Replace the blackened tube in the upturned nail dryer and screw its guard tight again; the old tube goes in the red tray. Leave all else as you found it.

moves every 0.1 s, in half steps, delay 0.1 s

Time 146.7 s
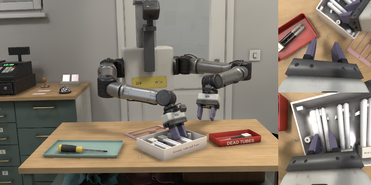C511 R540615584529586458419499442026e459568648 L567600605475580446410502544046e635559690

R500504500502500501500 L485500506501492502500
hold
hold
hold
hold
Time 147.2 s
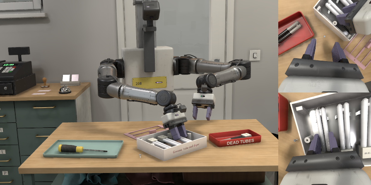C511 R540615584529587459419500442026e459568648 L566600606477580445409501540049e634558689

hold
R498510501
R498518501
R498524501
R499530502
R499530502
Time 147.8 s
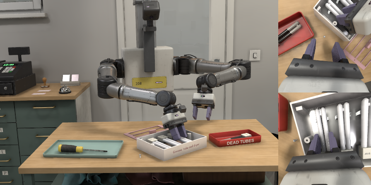C511 R540616584530586459419501442026e459568648 L566600606476580445409501541049e634558689

R499528502
R499520502
R499510502
R499502502
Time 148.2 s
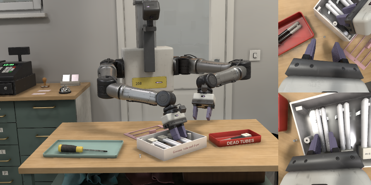C511 R540616584529586459419500442026e459568648 L566600606477580445409501540049e634558689

R499496502
R499494502
hold
R500494500
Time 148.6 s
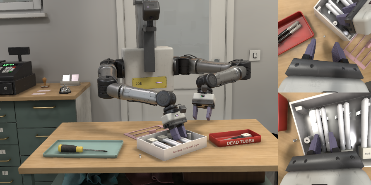C511 R540616584529587459419500442026e459568648 L566600606477580445409501541049e634558689

hold
hold
R500498500
R500500500500500500515
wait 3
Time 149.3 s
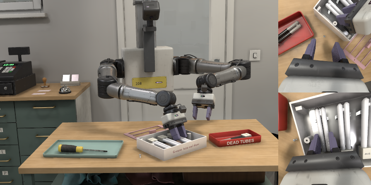C511 R540616584529587460419500442026e459568648 L566600606477580445409501541049e634558689

hold
hold
hold
hold
